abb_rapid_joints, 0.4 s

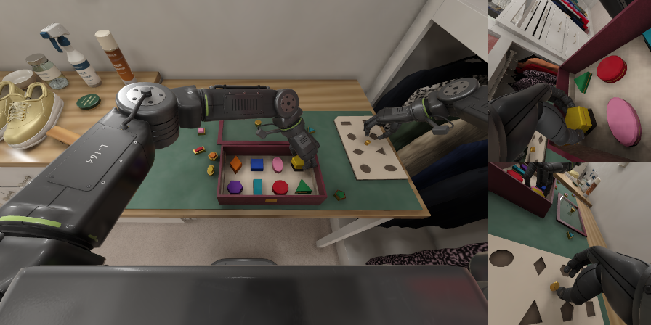R joints 92 66 -113 64 140 -60 -82, 533 -439 69, 0 0 -100, 48 88 0, 26, tips 13 20 104, 20 59 105, 5 59 105, -8 34 56, -18 33 50. L joints 84 -2 -102 68 126 -56 -94, 436 -179 60, 16 -23 -96, 81 59 0, 36, tips 12 -13 104, 21 -62 105, 5 -61 105, -8 -36 47, -18 -35 43. Torso joints 742. Base. Head 0 57. Camera 124 -3 539, 54 0 -84, 0 -100 0
T_ROB_R: MoveAbsJ [92.1,66.0,-113.2,63.7,139.7,-60.4,-82.1], vmax, fine, tool0;
T_ROB_R: g_MoveTo 25.8;
T_ROB_R: Set_thumb [12.7,20.4,104.2];
T_ROB_R: Set_index [19.7,58.7,104.9];
T_ROB_R: Set_middle [5.3,58.8,105.0];
T_ROB_R: Set_ring [-8.2,33.9,55.8];
T_ROB_R: Set_little [-17.8,32.9,50.3];
T_ROB_L: MoveAbsJ [83.5,-2.3,-101.9,68.4,125.8,-56.0,-93.8], vmax, fine, tool0;
T_ROB_L: g_MoveTo 36.0;
T_ROB_L: Set_thumb [12.3,-12.8,104.3];
T_ROB_L: Set_index [20.8,-62.0,105.2];
T_ROB_L: Set_middle [4.6,-60.8,105.2];
T_ROB_L: Set_ring [-8.4,-35.6,47.2];
T_ROB_L: Set_little [-18.3,-35.2,42.5];
Set_torso [742.4];
Set_base [0.0,0.0,0.0];
Set_head [-0.1,57.3];

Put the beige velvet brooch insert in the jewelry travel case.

T_ROB_R: MoveAbsJ [92.1,66.1,-113.2,63.7,139.7,-60.6,-82.1], vmax, fine, tool0;
T_ROB_R: g_MoveTo 25.7;
T_ROB_R: Set_thumb [12.8,19.6,104.4];
T_ROB_R: Set_index [19.7,58.8,104.9];
T_ROB_R: Set_middle [5.3,58.2,105.0];
T_ROB_R: Set_ring [-8.3,33.7,56.3];
T_ROB_R: Set_little [-17.5,32.5,50.7];
T_ROB_L: MoveAbsJ [82.2,-2.2,-100.9,68.4,123.8,-56.0,-93.5], vmax, fine, tool0;
T_ROB_L: g_MoveTo 21.0;
T_ROB_L: Set_thumb [13.2,-25.0,102.4];
T_ROB_L: Set_index [19.9,-55.7,104.2];
T_ROB_L: Set_middle [4.7,-55.5,103.5];
T_ROB_L: Set_ring [-8.8,-35.1,47.0];
T_ROB_L: Set_little [-17.7,-34.4,43.1];
Set_torso [741.2];
Set_base [0.0,-0.1,0.0];
